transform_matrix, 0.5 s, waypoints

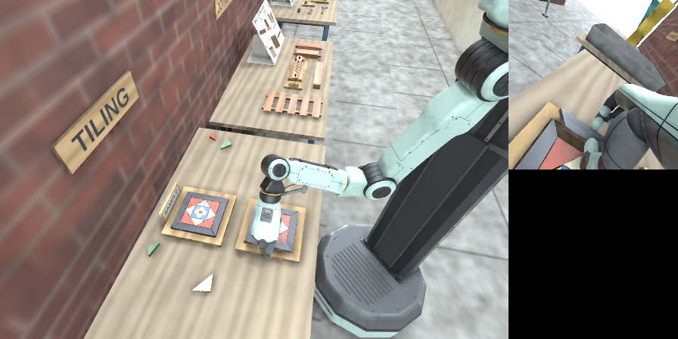R 590 -104 41, 0 0 -100, 69 72 0, 8, tips 22 36 130, 24 72 131, 8 54 76, -13 52 68. Base. Camera 860 267 894, -34 -59 -74, -87 50 0
matrix: -0.723 0.691 0.003 0.590 0.691 0.723 -0.001 -0.104 -0.002 0.002 -1.000 0.041; gripper: 0.008; thumb: 0.022 0.036 0.130; index: 0.024 0.072 0.131; middle: 0.008 0.054 0.076; ring: -0.013 0.052 0.068
base: 0.000 0.000 0.000

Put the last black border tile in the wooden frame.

matrix: -0.722 0.692 0.005 0.590 0.692 0.722 0.001 -0.104 -0.003 0.004 -1.000 0.036; gripper: 0.000; thumb: 0.023 0.049 0.123; index: 0.026 0.061 0.124
